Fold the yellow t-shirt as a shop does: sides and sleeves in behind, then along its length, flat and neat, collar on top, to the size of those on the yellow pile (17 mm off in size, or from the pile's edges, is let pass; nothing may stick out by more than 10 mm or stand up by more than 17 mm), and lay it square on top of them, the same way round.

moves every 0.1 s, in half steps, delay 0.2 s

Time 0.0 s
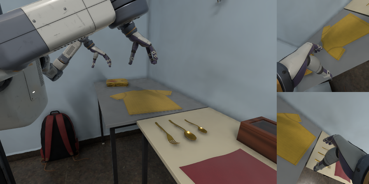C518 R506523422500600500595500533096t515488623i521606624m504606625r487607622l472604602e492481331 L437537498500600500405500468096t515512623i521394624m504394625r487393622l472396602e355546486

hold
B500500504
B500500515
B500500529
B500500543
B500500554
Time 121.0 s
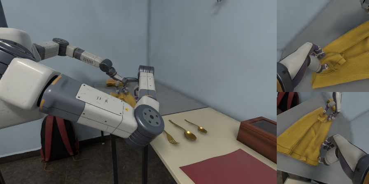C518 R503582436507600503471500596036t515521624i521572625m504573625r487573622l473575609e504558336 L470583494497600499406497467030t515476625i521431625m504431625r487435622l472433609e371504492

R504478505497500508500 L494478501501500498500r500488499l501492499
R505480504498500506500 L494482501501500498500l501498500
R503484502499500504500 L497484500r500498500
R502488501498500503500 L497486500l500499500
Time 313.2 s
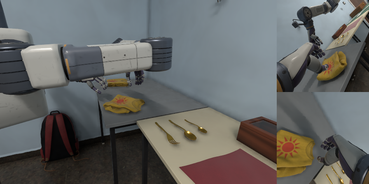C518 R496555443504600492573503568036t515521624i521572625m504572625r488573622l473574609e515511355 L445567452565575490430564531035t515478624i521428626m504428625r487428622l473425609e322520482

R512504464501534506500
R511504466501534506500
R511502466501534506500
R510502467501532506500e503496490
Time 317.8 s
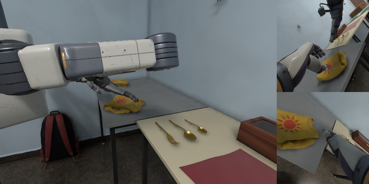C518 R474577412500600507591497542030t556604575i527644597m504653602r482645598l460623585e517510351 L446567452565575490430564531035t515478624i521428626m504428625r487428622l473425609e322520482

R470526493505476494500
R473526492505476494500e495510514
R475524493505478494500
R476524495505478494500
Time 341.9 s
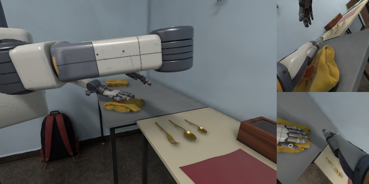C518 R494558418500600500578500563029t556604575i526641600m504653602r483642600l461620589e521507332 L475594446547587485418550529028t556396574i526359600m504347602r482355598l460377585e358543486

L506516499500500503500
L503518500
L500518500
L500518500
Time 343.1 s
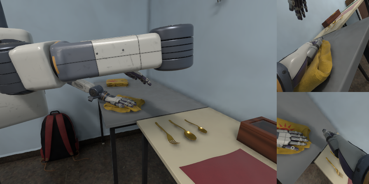C518 R494558418500600500578500563029t556604575i526641600m504653602r483642600l461620589e520506332 L476604446545588485417548529028t556396574i526359600m504347602r482355598l460377585e361546484

L500510500
L500508500
L499508502
L499506502
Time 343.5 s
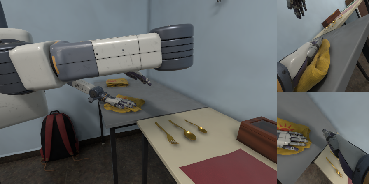C518 R494558418500600500578500563029t556604575i526641600m504653602r483642600l461620589e520506332 L476606446545588485417548529028t556396574i526359600m504347602r482355598l460377585e362546484

L500504500i501497495
Li501496495
Li501496494
Lt499500500i500496494
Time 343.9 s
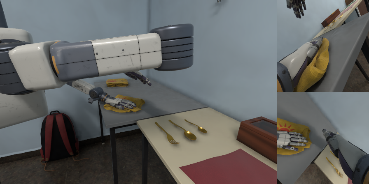C518 R494558418500600500578500563029t556604575i526641600m504653602r483642600l461620589e520506332 L476607446545588485417548529028t556396574i527358599m504347602r482355598l460377585e362546484

Li500497494
L500502500i500497494
L500504500t500500501i500498497
L500506500i500499498
hold
Li500499498
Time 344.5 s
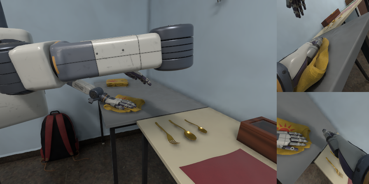C518 R494558418500600500578500563029t556604575i526641600m504653602r483642600l461620589e520506332 L476607446545588485417548529029t555396574i527356597m504347602r482355598l460377585e362546484

L503504500t501500500
L506504499500498500500l500500501
L508504499500496500500t501501500
L510502497500496500500t501500500i501497495
L514502498500494500500t499500500i501497495l499500500
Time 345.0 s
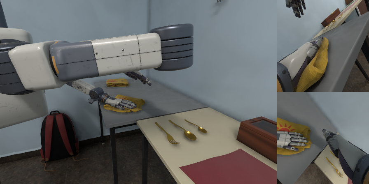C518 R494558418500600500578500563029t556604575i526641600m504653602r483642600l461620589e520506332 L476607446545588485417548528029t556396575i526358599m504347602r482355598l460376584e361550483

L518504496500492500500i501497494l500499499
L520504497500490500500i500497493
L521502498500490500500i500496492l500499499
L526502499500490500500i500497495
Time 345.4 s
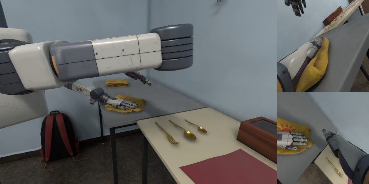C518 R494558418500600500578500563029t556604575i526641600m504653602r483642600l461620589e520506332 L479607445546588487416548525029t555396575i527357597m504347602r482355598l460376585e361556480

L528504499500488500500t501500500i500502503
L530504497500486500500i500502504
L531502499501484498500i500503505
L533502500501484498500i500502503
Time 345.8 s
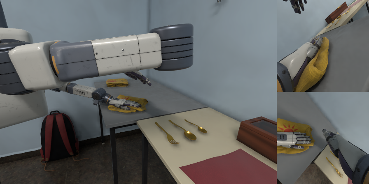C518 R494558418500600500578500563029t556604575i526641600m504653602r483642600l461620589e520506332 L484607445546588490414548518031t555396575i527353591m504347602r482355598l460375583e362565474

L534504498500484500500
L534502498502484501500
L537502498503484500500
L537504498501482498500
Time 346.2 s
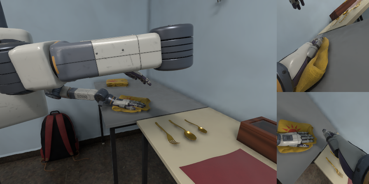C518 R494557418500600500578500563029t556604575i526641600m504653602r483642600l461620589e520506332 L491607444547588495412548508030t556396575i527356597m504347602r482355598l460375583e366574466

L538504499500482500500t499499499l500501500
L538502499500482500500
L538504499500482500500l500501501
L536504499501484498500l500501502
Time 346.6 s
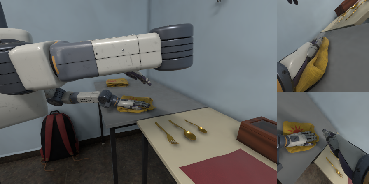C518 R494557418500600500578500563029t556604575i526641600m504653602r483642600l461620589e520506332 L499607444547588501412547496029t556396574i527357597m504347602r482355598l460376584e375583455

L536504499503484500500t500501500l500502502
L536504499502484501500t501501501l501502502
L534504501500484500500t500501501
L533504500500484500500
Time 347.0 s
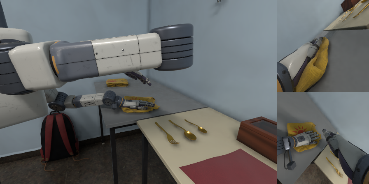C518 R494557418500600500578500563029t556604575i526641600m504653602r483642600l461620589e520506332 L506607444547588506413548488029t555395574i527357597m504347602r482355598l460377585e380586448

L530504500502486501500
L527504501502488501500
L526504502500488500500
L524504501500488500500
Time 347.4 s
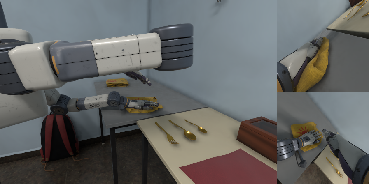C518 R494557418500600500578500563029t556604575i526641600m504653602r483642600l461620589e520506332 L513607444546588511415547478029t555396574i527357597m504347602r482355598l461378585e388587440

L522504501500490500500l500500501
L519504502500492500500t501500500e521496486
L516504499500492500500e516494495
L513504500502494501500l499500500e514492501
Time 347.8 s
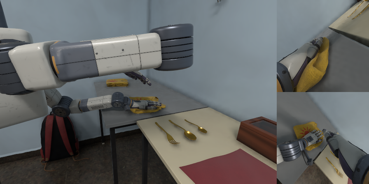C518 R494557418500600500578500563029t556604575i526641600m504653602r483642600l461620589e520506332 L518607444545588515417547471029t555396574i527357597m504347602r482355598l460377585e394587434

L509504502503496500500l499499499e511492506
L508504503e507492508
L505504504500498500500e505494506
Lt499500500l500500499e502498504
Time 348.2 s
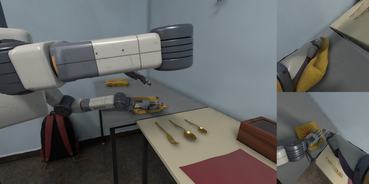C518 R494557418500600500578500563029t556604575i526641600m504653602r483642600l461620589e520506332 L520607444545588517418548469029t556396574i527357597m504347602r482355598l460376585e396585435

L502504501l500500499
hold
Ll500500498
Ll500500498
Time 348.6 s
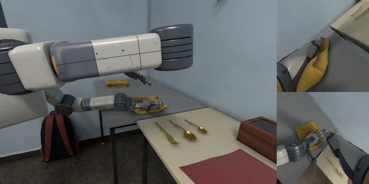C518 R494557418500600500578500563029t556604575i526641600m504653602r483642600l461620589e520506332 L521607444545588517418548468029t555396574i527357597m504347602r482355598l460378586e397585436

Ll500499496
L502498501l500497495
L500488503498500503500t501500500l499497493
L499478504499500504500l500499498
L501468506499502504500l500501502
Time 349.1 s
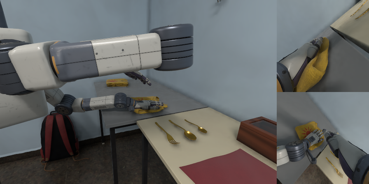C518 R494558418500600500578500563029t556604575i526641600m504653602r483642600l461620589e520506332 L521607444544588517418547468029t555396574i527357597m504347602r482355598l460376583e397584436

L500464507498502506500l501502505
L500460513498502506500
L498460519498502506500
L497458523497502508500l500501501
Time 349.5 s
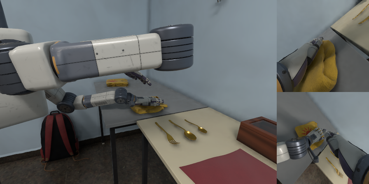C518 R494558418500600500578500563029t556604575i526641600m504653602r483642600l461620589e520506332 L521601445541590516416544468029t556396574i527357597m504347602r482355598l460376583e398582439

L496456525497502508500
L495456529498502506500
L495458536498502506500
L494460538497500508500
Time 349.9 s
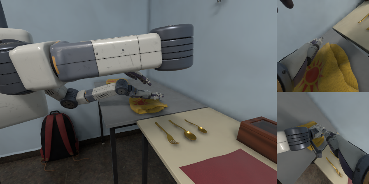C518 R494558418500600500578500563029t556604575i526641600m504653602r483642600l461620589e520506332 L520591451536592513413539469029t556396574i527357597m504347602r482355598l460377585e401576446

L494460538497500508500
L495464536498502506500e506468532
L495468536499502504500
L496474532499502504500
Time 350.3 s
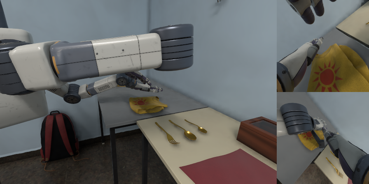C518 R494558418500600500578500563029t556604575i526641600m504653602r483642600l461620589e520506332 L518582458532594511411533469029t556396574i527357597m504347602r482355598l460377585e403570452

L496482525498500503500
hold
hold
hold
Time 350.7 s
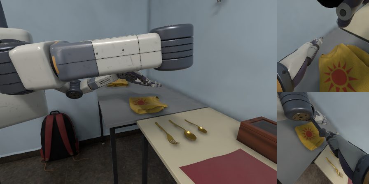C518 R494558418500600500578500563029t556604575i526641600m504653602r483642600l461620589e520506332 L517578464529595510410531469029t556396574i527357597m504347602r482355598l460377585e403567456

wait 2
Lt512509505i499505506m500503503r500501500
Lt522535522i497517516m500514512r501503504l501501502
Lt512565540i495527522m500524518r503517515l503504505
Lt477587545i495527519m500535519r504531521l507510511
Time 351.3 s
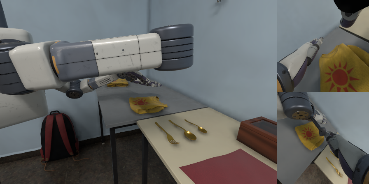C518 R494558418500600500578500563029t556604575i526641600m504653602r483642600l461620589e520506332 L517578464529595510410531469031t562400577i527359600m504348604r482356599l460377585e403567456

Lt446584530m500530512r504531518l510516515
Li499513506m500520506l508513511
Lt467529499m500511501r501510503
Lt487512497
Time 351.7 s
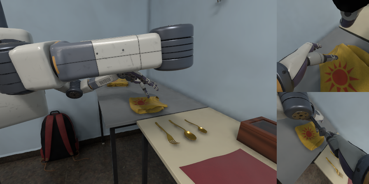C518 R494558418500600500578500563029t556604575i526641600m504653602r483642600l461620589e520506332 L517578464529595510410531469083t551482624i521387621m504382624r486383618l467386595e403567456

Lt492505498m500503500l501502501
Rt512491505i499495505m500497503r500499501 Ll501502502
Rt523465522i498486513m500486513r501494506l501499502 Ll501503502
Rt512434540i496477518m500475518r502484513l503496505
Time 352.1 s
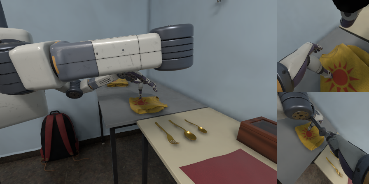C518 R494558418500600500578500563029t556604575i526641600m504653602r483642600l461620589e520506332 L517578464529595510410531469096t517512623i521394624m504393625r487393621l471395602e403567456

Rt476412545i496476516m499467518r503478515l507489511 Ll500499500
Rt445417530i497478512m499471511r503474514l509487511 Ll500498499
Rt450445511m500480506r503481509
Rt468472499i500493503m500488502r502488505l504495504
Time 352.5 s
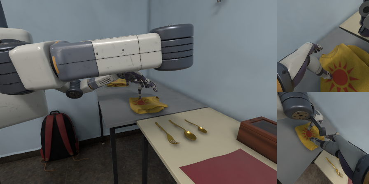C518 R494558418500600500578500563075t562530620i522616620m504623622r485623615l466613596e520506332 L517578464529595510410531469096t515512623i521394624m504393625r487393621l472396603e403567456

Rt488488497
Rt494495498
Rt496498499
R506500505t497513501i500487501m500490500r500490500l501493504 L502500501t500485502i500514502m500510500r500510500l500507504
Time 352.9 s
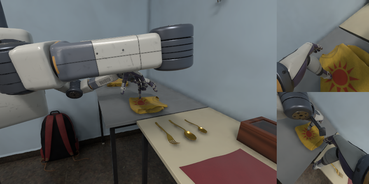C518 R494558418500600500578500563096t519489624i521606624m504607625r488608621l471604602e520506332 L517578464529595510410531469096t515512623i521394624m504393625r487393621l472396602e403567456

R523502513499502502500t498518501i500484501m500487500r500487500l500491505 L504500505500500503500t500482502i500516502m500512500r500513500l500509505
R539504522498506503500t499516501i500486501m500488500r500488500l500491505 L507500508t500484501i500514501m500512500r500512500l501509504
R548506529498508503500t500512500i500488500m500488500r500488500l500490504 L510500510498500503500t500489500i500509499m500512500r500512500l501510504
R553508533498508503500t500514500i500488500m500488500r500488500l500489503 L510500513498500503500t500489500i500509500m500512500r500512500l501509503
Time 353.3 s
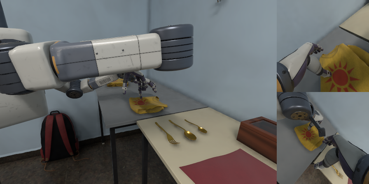C518 R496558419499600500578501563083t515499624i521595625m504599625r488599622l472599605e521506332 L518577465529595510410530469083t515501625i521405626m504401625r487402622l472401605e404566456

R557508533499508504500t500514500i500489500m500488500r500488500l500488501 L511500516499500504500t500487500i500510500m500512500r500512500l500515502
R559510535499508504500t500512500i500488500m500488500r500488500l500491500e498502516 L512500514499500504500t500488500i500512500m500512500r500512500l500513501
R561514536498508503500t500508500i500490500m500488500r500488500 L515498514498500506500t500491500i500511500m500512500r500512500l500510500
R561514536498510503500t500501500i500495500m500489500r500489500l500493499 L514500515498500506500t500501500i500501500m500502500r500506500
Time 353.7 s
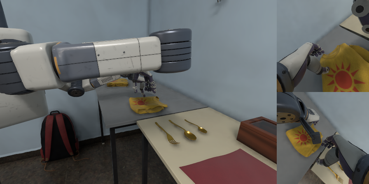C518 R507559426496600498582504558052t515515624i521580625m504584625r488584622l473584611e520508335 L520578467526596509409527469055t515486625i521417626m504416625r487416621l473414610e406564456

R558516536499510504500t500502500i500497500m500495500r500495500l500498499 L514500518498500506500t500492498i500505499m500502499r500506500l500505500
R559516535499510504500t500500499i500498500m500501500r500497500l500495500 L514500518498500506500t500500499i500502500m500502500
R556518535498510503500t501509498i500493499m500499499 L515498516499500504500t500489498i500509499m500505499
R551522531496510505500t500501500i500498500m500499500l500497500e492508537 L515500516499500504500t500501501i500501500m500501500
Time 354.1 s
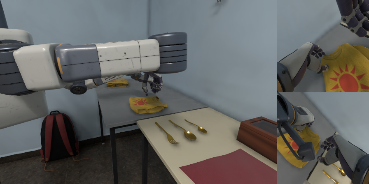C518 R520562433492600496585508552035t515521624i521571626m504571625r488571622l473575609e520509340 L522578471521597507408523468040t515480624i521425626m504423625r487427622l473424610e410559456

R547522531498510506500t500508499i500496499m500496500e491506538 L514500518498500506500t500498500i500502500m500501500
R545524529499510504500t499498501i500502500m500501500 L515500516498500506500t501489498i499507499m500504500
R541524526498510503500t500498501i500503500m500499500 L515500516498500506500t500501500i499500500m500499500e520468500
R536524525498510503500 L514498515498500506500i500498500m500502500e517466500
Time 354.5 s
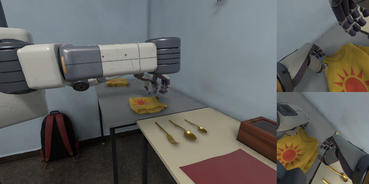C518 R532567441487599495588514544026t515527623i521566625m504570625r488571622l473572609e517512350 L526578475517598506407518468031t515475624i521430625m504427625r487429622l473427610e416552455

R530524523498510503500 L512498514499500504500t499508502e516468502
R526524519498510503500t500499500 L512500514499500504500e516468499
R522522517498508503500 L512500514e518468499
R519520514500506503500 L510500513498500503500e515468496
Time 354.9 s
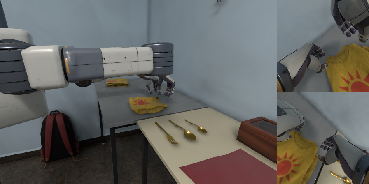C518 R540573446483598493591518537031t515524625i521570625m504570625r488571622l473572609e515516358 L529578478513599505406514468031t515476624i521430625m504429625r487429622l473427610e420545455

R516518512500506503500 L508500509498500503500
R511514508499506502500 L505498506
R505508504
hold
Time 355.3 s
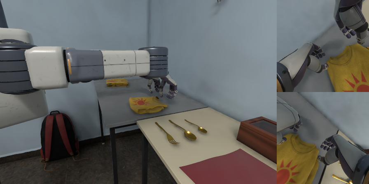C518 R543577449480598494592521533031t515524624i521570625m504570625r488571622l473572609e512518363 L531578480510599503406511468031t515476625i521430625m504430625r487429622l473427610e423540454

R500500500
L500500500
R500500503 L500500503
R496500509500498500500 L496500509500498500500 B500500497
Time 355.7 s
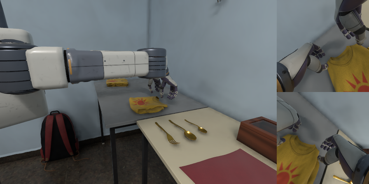C518 R544578450480598493593521532031t515524624i521570625m504570625r488570622l473572609e512518363 L531578481510599503406511468031t515476625i521430625m504430625r487429622l473427610e423540454

R490500517500496500500 L488500516500496500500 B500500493
R485500524500496500500 L479500522500496500500 B500500490
R481500531500494500500 L474500528500494500500 B500500487
R477500537500494500500 L469502534500494500500 B500500484
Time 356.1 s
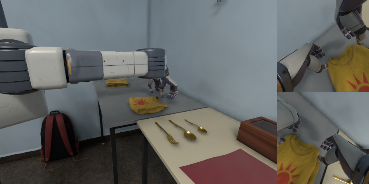C518 R544578450480598493592521532031t515524624i521570625m504570625r488570622l473572609e511518364 L531578481510599503406511467031t515476625i521430625m504430625r487429622l473427610e423540454

R473500542500492500500 L467502537499492502500 B500500481
R472500544500492500500 L463500542500492500500 B500500480
R471500545500492500500 L460500543502492501500e465510533 B500500479
R469500547500492500500 L460500543500492500500e465510533 B500500479
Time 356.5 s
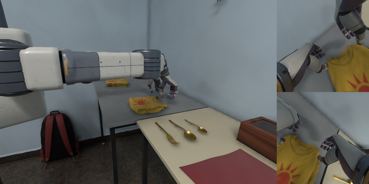C518 R544578450480598493592521532031t515524624i521570625m504570625r488570622l473572609e508519365 L531578481510599503406511467031t515476625i521430625m504430625r487429622l473427610e422543458

R469500547500492500500 L463498542500492500500e470508530 B500500480
R472500544500492500500 L465500539500492500500 B500500481
R475500539500492500500 L469500534500494500500 B500500483
R480500533500494500500 L473502529500494500500 B500500486
